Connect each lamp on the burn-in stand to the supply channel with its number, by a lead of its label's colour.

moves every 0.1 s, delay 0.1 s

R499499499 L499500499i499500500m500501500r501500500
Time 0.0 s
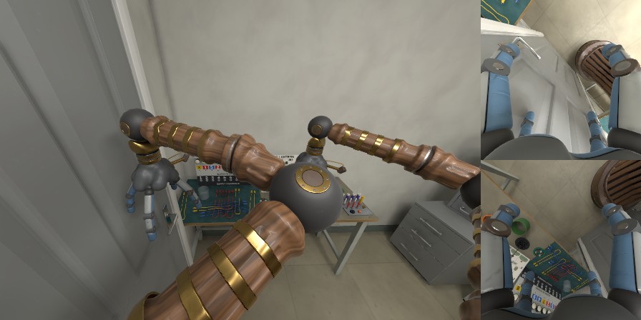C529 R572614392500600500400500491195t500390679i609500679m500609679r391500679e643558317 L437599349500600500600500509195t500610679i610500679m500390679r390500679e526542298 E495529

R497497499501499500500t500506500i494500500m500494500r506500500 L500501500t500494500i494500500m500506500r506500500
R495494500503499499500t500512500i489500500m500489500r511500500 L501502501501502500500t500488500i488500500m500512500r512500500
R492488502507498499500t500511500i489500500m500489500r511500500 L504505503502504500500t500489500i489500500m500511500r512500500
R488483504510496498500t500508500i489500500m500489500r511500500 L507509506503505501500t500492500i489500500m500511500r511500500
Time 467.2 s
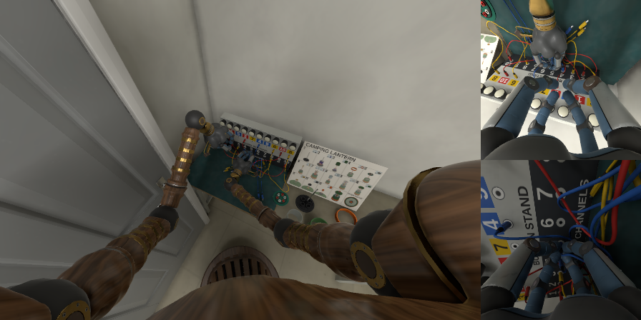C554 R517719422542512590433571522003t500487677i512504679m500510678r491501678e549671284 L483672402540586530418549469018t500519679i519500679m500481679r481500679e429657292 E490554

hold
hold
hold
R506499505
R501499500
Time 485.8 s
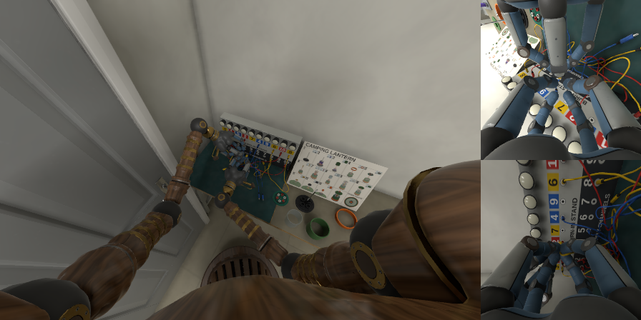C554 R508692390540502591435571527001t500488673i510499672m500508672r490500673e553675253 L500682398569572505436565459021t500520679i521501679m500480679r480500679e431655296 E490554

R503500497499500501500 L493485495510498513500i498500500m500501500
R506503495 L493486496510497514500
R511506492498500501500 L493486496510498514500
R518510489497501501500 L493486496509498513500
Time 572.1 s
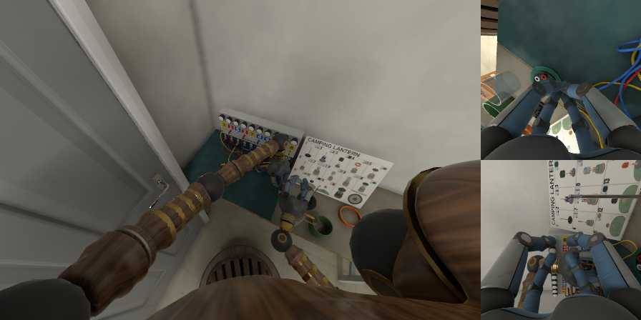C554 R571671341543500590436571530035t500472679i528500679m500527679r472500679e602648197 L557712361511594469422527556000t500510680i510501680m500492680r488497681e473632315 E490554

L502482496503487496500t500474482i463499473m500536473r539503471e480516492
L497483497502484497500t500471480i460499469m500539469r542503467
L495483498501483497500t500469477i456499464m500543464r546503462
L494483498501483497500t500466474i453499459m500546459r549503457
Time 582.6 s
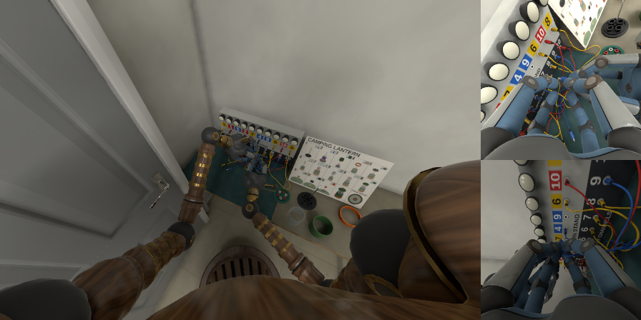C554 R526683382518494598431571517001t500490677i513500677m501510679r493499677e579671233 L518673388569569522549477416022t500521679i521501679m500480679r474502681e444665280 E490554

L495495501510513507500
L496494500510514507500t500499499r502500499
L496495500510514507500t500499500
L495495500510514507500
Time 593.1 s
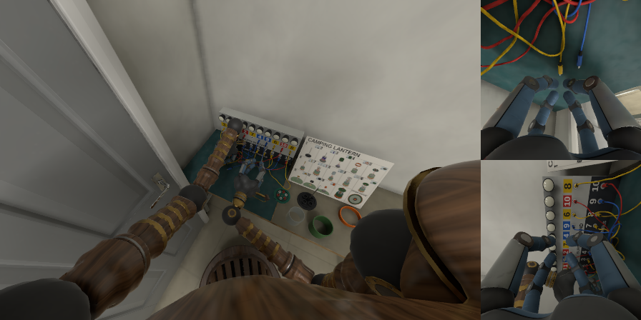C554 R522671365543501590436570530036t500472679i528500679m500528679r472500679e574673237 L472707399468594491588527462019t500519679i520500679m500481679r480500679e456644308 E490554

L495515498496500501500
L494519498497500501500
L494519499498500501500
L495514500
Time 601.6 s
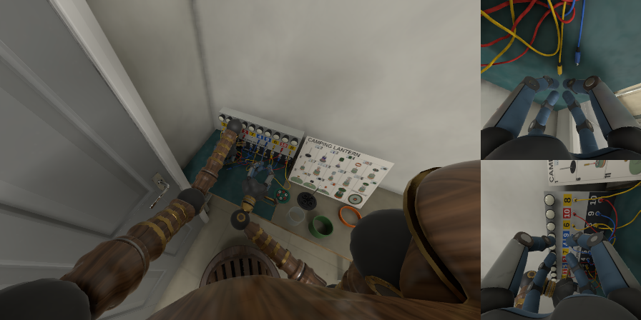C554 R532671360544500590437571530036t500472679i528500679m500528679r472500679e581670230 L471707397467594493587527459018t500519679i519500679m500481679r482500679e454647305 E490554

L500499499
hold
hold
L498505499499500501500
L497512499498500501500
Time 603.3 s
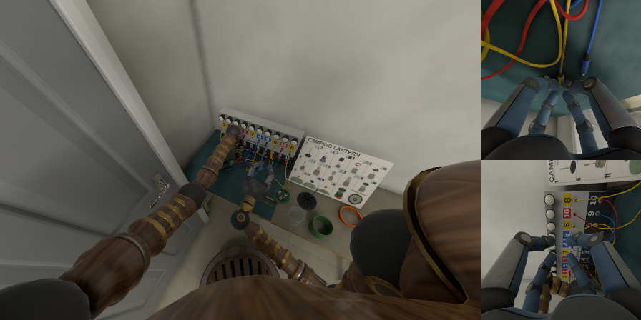C554 R532671360544500590437571530036t500472679i528500679m500528679r472500679e581670230 L467719398465593487586526457014t500516679i518499679m500483679r483500679e455643310 E490554

Li494501500m500505500r505500500
Lt500501500i493501499m500505500r505500500
Li492501499m500506500r506500500
Li492501498m500507499r506500499
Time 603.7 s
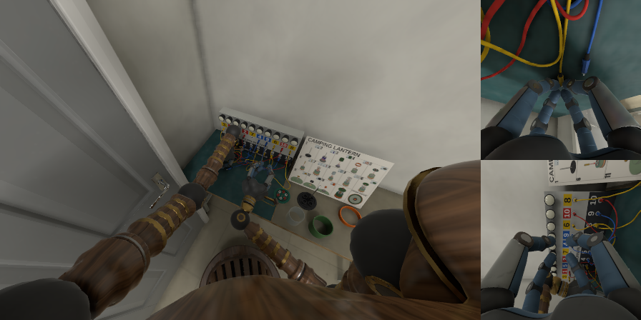C554 R532671360544500590437571530036t500472679i528500679m500528679r472500679e581670230 L467719398465593487586526457011t500518679i515498680m500488680r488500680e455643310 E490554

Lt500494497i489502494m500510494r510499494
L499501498i489502493
Lt500493497i488501493m500511494r510498494
L499502498t500493497i487501493m500512494r510498495
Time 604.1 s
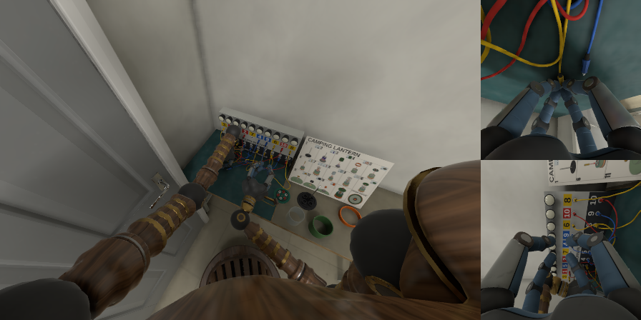C554 R532671360544500590437571530036t500472679i528500679m500528679r472500679e581670230 L467719398465593487586526457008t500517679i513499680m500490680r491502679e455643309 E490554

L499503498t500492497i486502493m500513493r511498494
L499503498t500492496i484502492m500514492r512498493
L499504498t500492496i483502491m500516491r513498492
Lt500491495i482502490m500517490r515498491
L498503498t500490495i481503489m500518489r516498491
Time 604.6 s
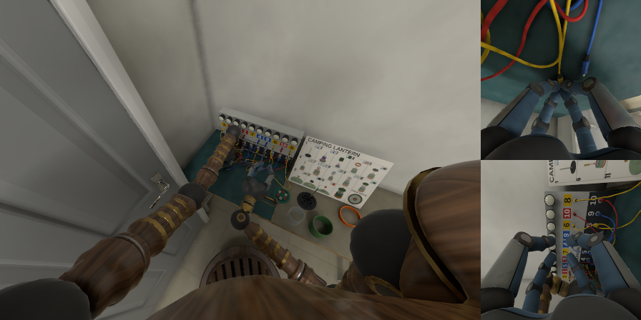C554 R532671360544500590437571530036t500472679i528500679m500528679r472500679e581670230 L467719398465593487586526457006t500515678i512497680m500489680r492502679e455643310 E490554

L498501498t500490494i480503488m500519488r517498490
L498499498t500489494i479503487m500520487r517498489
Lt500488493i478502486m500522486r518498488
Lt500487493i477502485m500522486r519498487
Lt500486492i476502485m500523485r520498486
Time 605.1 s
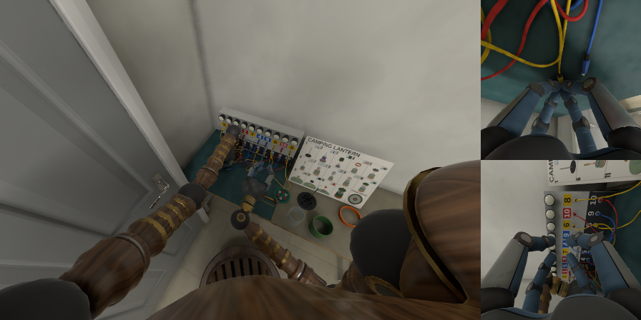C554 R532671360544500590437571530036t500472679i528500679m500528679r472500679e581670230 L467719398465593487586526457006t500515678i512498680m500490680r493502678e455643309 E490554

Li475502484m500524484r521498486
Lt500485491i474502483m500525483r522498485
Lt500496501i495502499m500504499r501498501
L499502498
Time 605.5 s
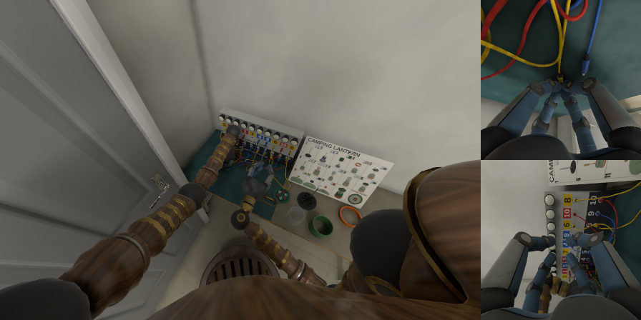C554 R532671360544500590437571530036t500472679i528500679m500528679r472500679e581670230 L467719398465593487586526457005t500515678i511499680m500490679r493502678e455643310 E490554

L499503498t500495500
L498504499t500493499
Lt500492499
Lt500489494i483503491m501518490r515500491
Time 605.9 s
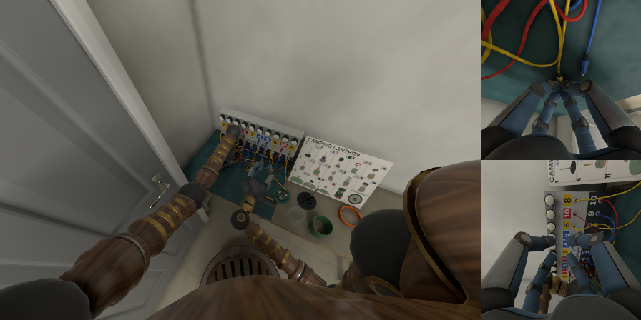C554 R532671361544500590437571530036t500472679i528500679m500528679r472500679e581670230 L467719398465593487586526457007t500513681i512497681m499487682r491500681e455643310 E490554

L497503499t500477485i465503477m501536476r532500477
L497502499t500467475i452504460m501550459r545501461
Lt500466474i447503459m501555458r551500461
L497501497r552500462
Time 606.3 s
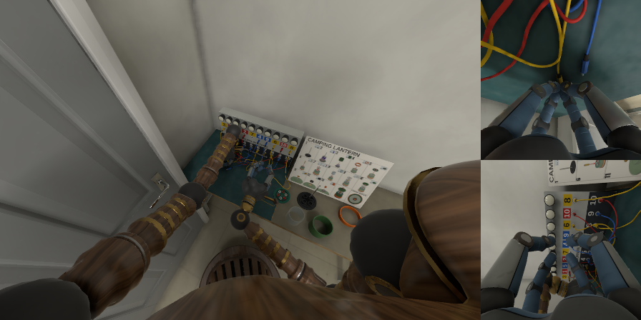C554 R532671361544500590437571530036t500472679i528500679m500528679r472500679e581670230 L467719398465593487586526457002t500510680i510497681m499488681r493500680e455643310 E490554

Li448503458m501554457r552500460
Li448503456m501555454r553500457
Lr553500456
L498499498
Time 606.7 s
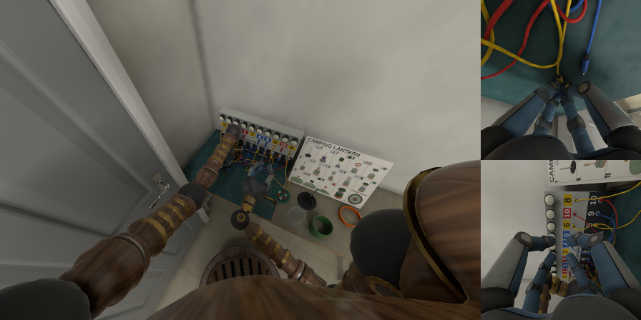C554 R532671360544500590437571530036t500472679i528500679m500528679r472500679e581670230 L467718398465593487586526457003t500511680i508498682m499489683r494501682e455643310 E490554

L498494497
L498491498
L499489499t500469479i454502464m501548463r546499465
L500492499t500475484i462502473m501541472r538499474
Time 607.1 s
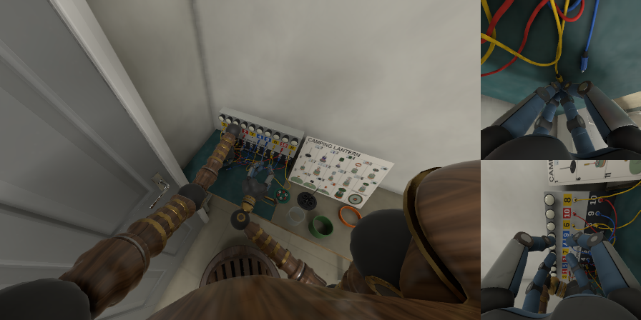C554 R532671360544500590437571530036t500472679i528500679m500528679r472500679e581670230 L467716397465593487586526457003t500512680i508498682m499489683r494501682e455644309 E490554

Lt500480488i470502481m501532480r529499482
Lt500481488i471502482m501531481r528499483
hold
Lt500480488
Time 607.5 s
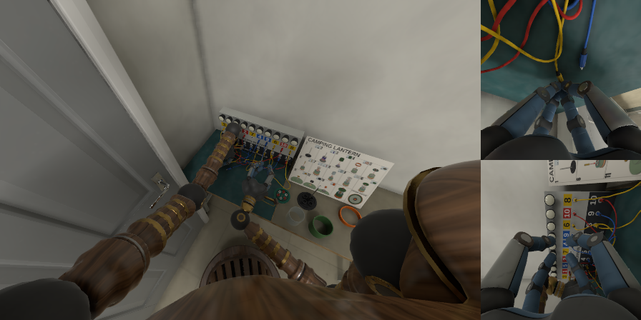C554 R532671360544500590437571530036t500472679i528500679m500528679r472500679e581670230 L467715397465593487586526457004t500513681i509499683m499489684r494501682e455644309 E490554

hold
L501496499501500500500
L502492498502500499500
L504488497503501499500
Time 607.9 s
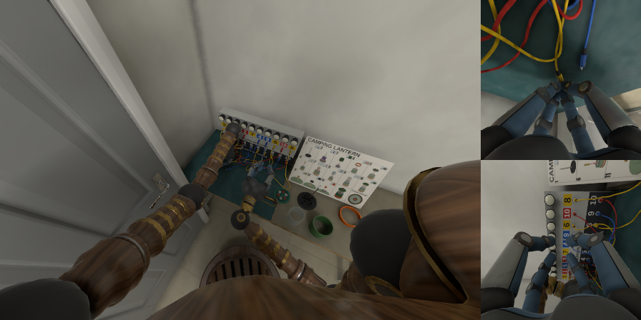C554 R532671360544500590437571530036t500472679i528500679m500528679r472500679e581670230 L467714397465593487586527457005t500513681i509499683m499489684r494501682e455644309 E490554

L505485497504502498500
L506483497504505498500
L506481497504508499500t500478487i469501480m501534479r531499481
L506483497504512499500i470501479m501533478
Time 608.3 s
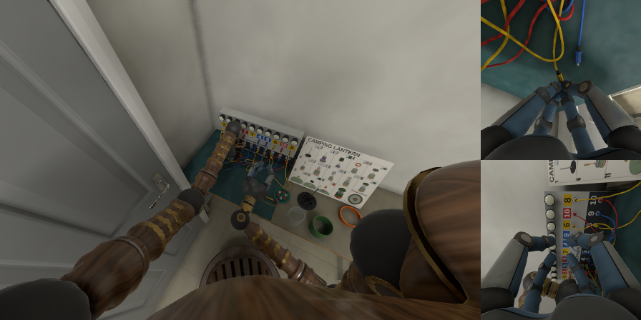C554 R532671360544500590437571530036t500472679i528500679m500528679r472500679e581670230 L470708397467594494585527455004t500513681i508499682m499489684r494501682e454648305 E490554

L504485498503515500500t500475484i467500473m501536472r531499473
L503487497502516501500t500472481i463500469m501540467r535499468
L502491498502510500500t500469478i459500464m501544462r540499462
Lt500467476i456501461m502548458r544499460
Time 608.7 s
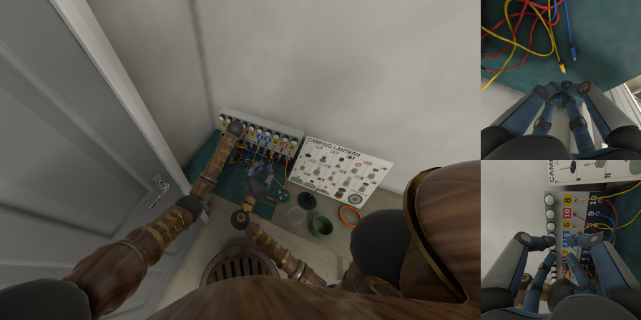C554 R532671360544500590437571530036t500472679i528500679m500528679r472500679e581670230 L472701397467594506574529439003t500512680i507499680m498489682r493501681e451652300 E490554

Lt500466474i455501458m502550455r546499458
L500499499500500500500m503549455
Lt500473479i463502466m503541464r538498466
R500499498 Lt500492490i487503485m504517483r514498485
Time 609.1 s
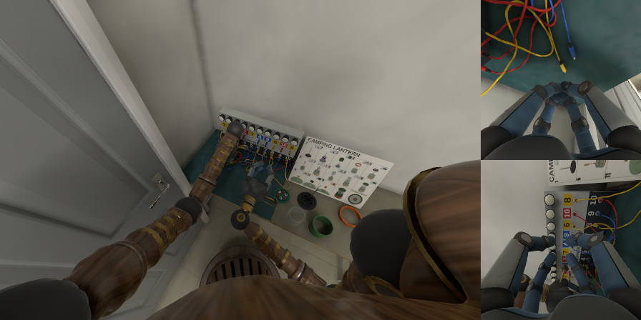C554 R532671360544500590437571530036t500472679i528500679m500528679r472500679e581670230 L472700397468594507572529438002t500511679i506499680m498489682r493501680e451653299 E490554

Lt500511498i512503497m504492495r488498497
Lt500511501i513504501m504491499r487498501
R500500499 L499500499500499500500t500506502i510503503r489499503
L498501499501497499500t500504502i508500503m500493503r492500503
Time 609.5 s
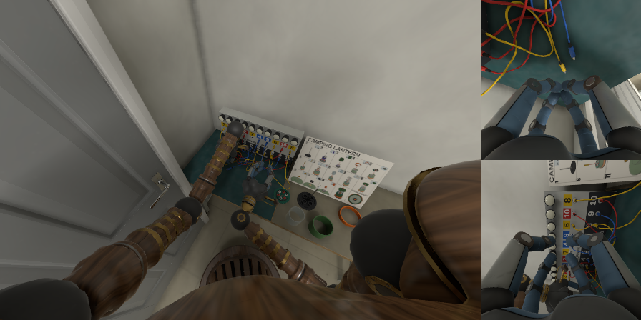C554 R532671360544500590437571530036t500472679i528500679m500528679r472500679e581670230 L472700397468594507572529438015t500519677i514501676m501484677r486499676e451653299 E490554

R500499498 L498501498501493498500m499497501
R500499498 L498502498501490498500t500501500i501499500m499500500r499501500
L498503498502488497500t500497498i495499497m499505497r505501497
L497504498502486496500t500501500i500499500m499500500r500501500
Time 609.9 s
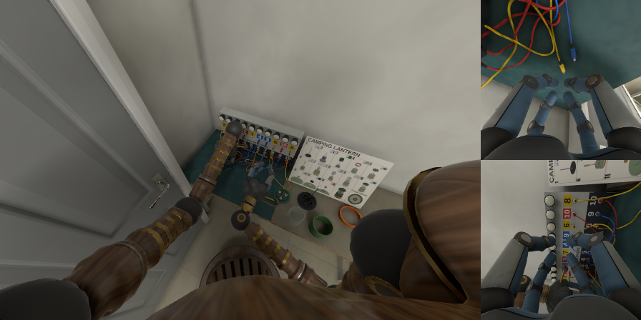C554 R532671360544500590437571530036t500472679i528500679m500528679r472500679e581670229 L472701396469595505579529445024t500522679i521502679m501478679r478499679e451653299 E490554

L497505498500486497500t500498499i496499498m500505498r505500498
L497506498499486499500t500487493i481500489m500519489r519500489
L498507499497489500500t500475485i466499476m499535476r534500476
L499508499496492501500t500475483i466499473m499534473r534500473
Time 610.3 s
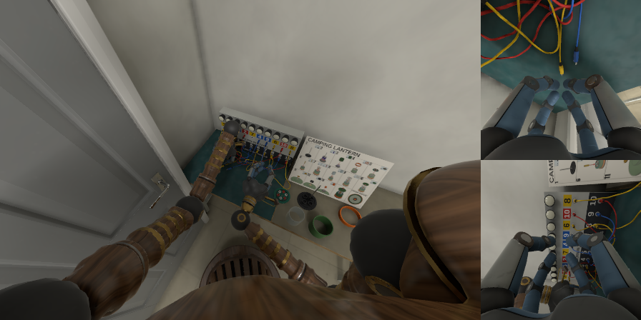C554 R533671360544500590437571530036t500472679i528500679m500528679r472500679e581670229 L471704396472596500590526464011t500517676i513501675m501487675r487500675e453652300 E490554

L499506499496495501500t500484489i475499481m499526480r525500481
L499504498496497501500t500508505i512500507m499489506r488500507
R499499499501500500500 L499501499497499501500t500509504i509500505m499492504r491500505
L500499499t500507502
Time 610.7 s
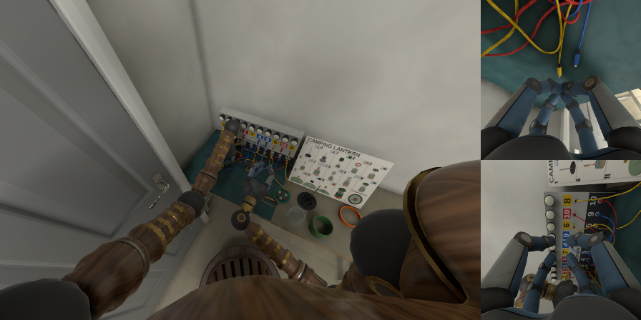C554 R532671360544500590437571530036t500472679i528500679m500528679r472500679e581670229 L471707395471595491592525470004t500513675i510501673m500489674r490501673e454648304 E490554

Lt500504501i506500502m499494502r495500502
Lt500493497i491500495m500508495r509500495
Lt500483491i475500484m500524485r524500484
Lt500474483i463499472m500536473r536500472
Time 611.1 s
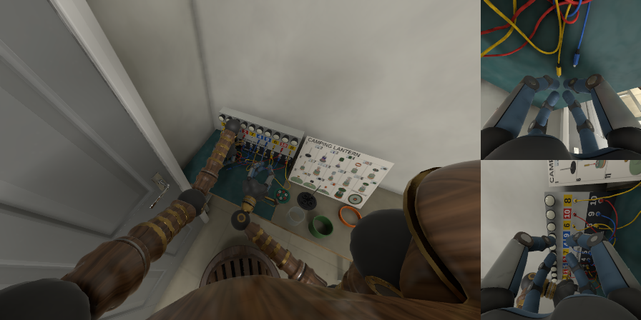C554 R532671360544500590436571531036t500472679i528500679m500528679r472500679e581670229 L471707395471595490592525470016t500519677i517501676m499483676r484501676e455647305 E490554

L499500499t500480486i471500477m500529477r529499477
L498504499499499501500t500487491i480500485m500521485r521500485
L498509498498499502500t500492495i487500491m501513491r513500491
L496515498496499502500t500498498i495501497m501505497r505500497
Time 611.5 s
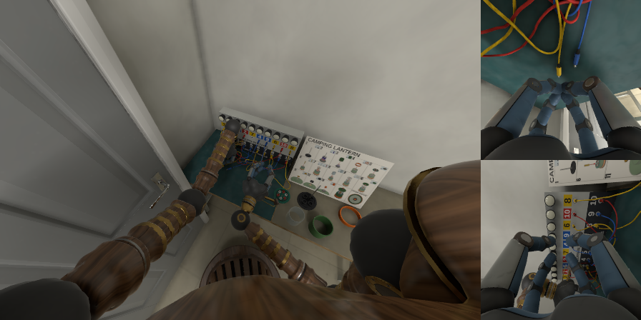C554 R532671360544500590436571531036t500472679i528500679m500528679r472500679e581670229 L471708395470595489592526470002t500512674i508502672m500491672r492502672e455647305 E490554

L493519499495499502500t500504501i503501501m501496501r497501501
L491518500497500502500t500507503i509501504m501491504r491501504
L492515500499500501500
L494509500500500500500t500496498i495500497m501505497r505500497
